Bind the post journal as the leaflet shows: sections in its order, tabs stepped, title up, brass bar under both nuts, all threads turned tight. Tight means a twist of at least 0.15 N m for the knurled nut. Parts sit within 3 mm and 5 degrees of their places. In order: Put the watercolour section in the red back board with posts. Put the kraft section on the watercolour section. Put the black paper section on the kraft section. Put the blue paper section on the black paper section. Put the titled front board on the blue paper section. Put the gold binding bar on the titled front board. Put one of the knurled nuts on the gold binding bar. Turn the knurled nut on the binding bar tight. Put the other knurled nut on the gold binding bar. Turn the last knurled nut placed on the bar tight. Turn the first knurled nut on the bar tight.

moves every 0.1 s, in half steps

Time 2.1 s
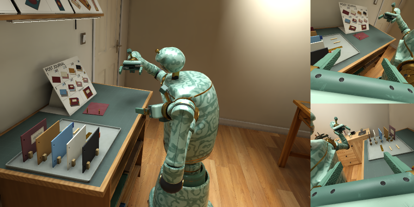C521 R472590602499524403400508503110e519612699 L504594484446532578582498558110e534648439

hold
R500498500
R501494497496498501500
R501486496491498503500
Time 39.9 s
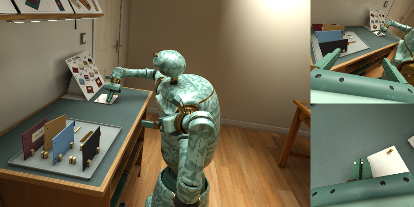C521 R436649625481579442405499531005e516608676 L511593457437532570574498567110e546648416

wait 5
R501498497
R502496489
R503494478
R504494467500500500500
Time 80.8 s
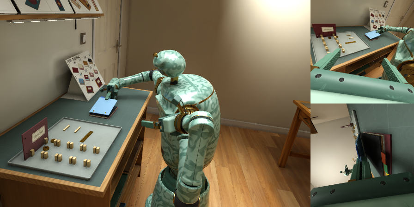C521 R437640607490521403503598521003e510608676 L511594457437532570574498567110e546648416

hold
R500498500500500500500
hold
hold
hold
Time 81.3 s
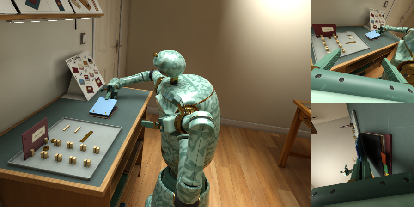C521 R437640607490521403503598521003e510608676 L511593457437532570574498567110e546648416

R502500499500500500527
hold
hold
R501498502
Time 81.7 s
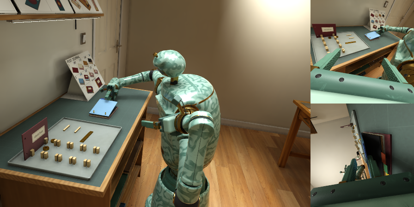C521 R437640607490522403503598521030e510608676 L511593457437532570574498567110e546648416

R501498504
R504500520506500500500
R506500538
R509490546
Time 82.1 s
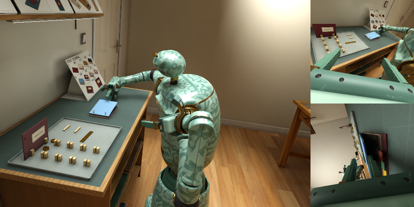C521 R437640611489524404503597524030e512608676 L511594457437532570574498567110e546648416

R508480542
R504484524
R503494508
hold
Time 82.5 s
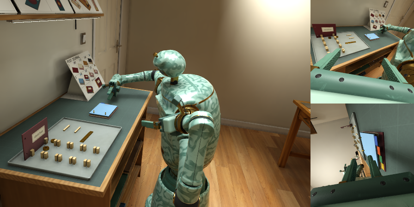C521 R438637617489524404503597524030e514608676 L511594457437532570574498567110e546648416

hold
R497474480499498509495
R492452458498498520500
R487456435497500528500
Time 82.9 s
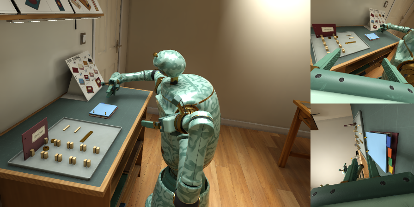C521 R437631611488522403493597523025e514608676 L511593457437532570574498567110e546648416

R483470417496502533500
R477480406495500535500
R472486404496500537500
R466490404496500537500
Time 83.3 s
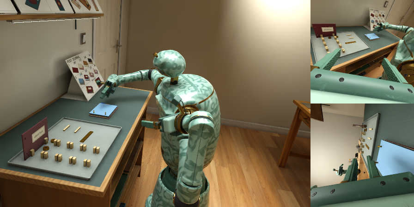C521 R432627590484515403467592520025e507607675 L511594457437532570574498567110e546648416

R461490403498500537500
R457492405498500537500
R455492405498500537500e417480467
R452492407499500536500
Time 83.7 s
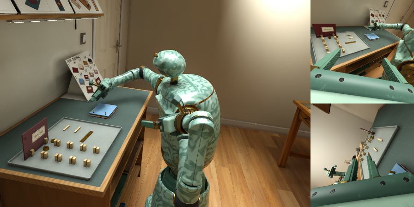C521 R422625570482508402443580517025e489603669 L511594457436532570574498568110e546648416

R450492407500500538500
R452494407500500538500
R454494406501498535500
R454494406501498535500
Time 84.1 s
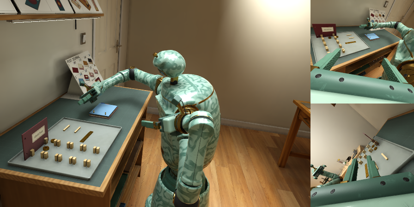C521 R412623549483504402423562516025e472604656 L511593457436532570574498568110e546648416

R455494405502498537500
R457494405504500537500
R457492405504500537500
R457494403506498536500e447508412
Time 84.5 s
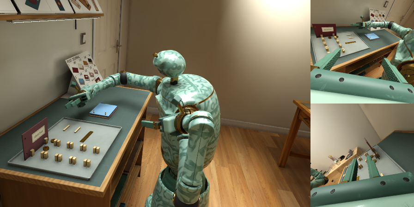C521 R403622528484502401409538515025e458609640 L511593457436532570574498568110e546648416

R457496403508498535500
R459496404508498537500
R461502408508498535500
R466516417507498533500
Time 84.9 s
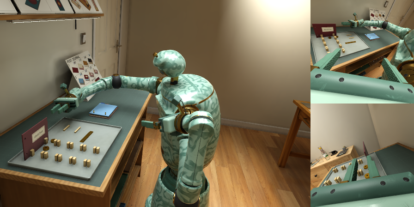C521 R394622507486503401402512514025e449610619 L511594457436532570574498568110e546648416

R474526431506498530500
R487520460503500520500
R496508487
hold
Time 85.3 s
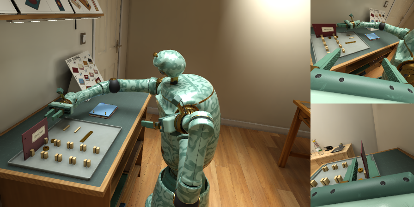C521 R392625500487503401401500513025e447614607 L511593457437532570574498567110e546648416

hold
R497518486
R495534472
R495538466
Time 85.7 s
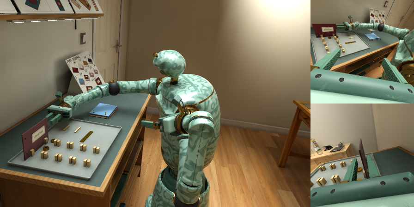C521 R391630496487503401401500513025e447616603 L511594457437532570574498568110e546648416

R495534468
R496524470
R497516472503502501500
R499508484
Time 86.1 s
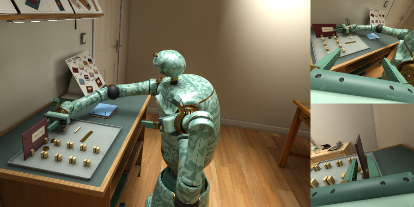C521 R390635489486504401401499514025e448620595 L511594457436532570574498567110e546648416

hold
hold
hold
R500498500500500500475
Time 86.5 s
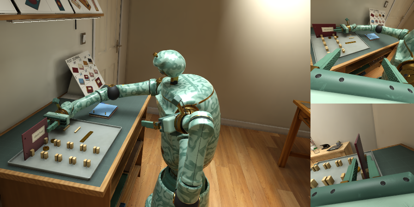C521 R390635489486504401401499514025e448620594 L511594457437532570574498567110e546648416

hold
hold
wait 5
R500496500
R500480500
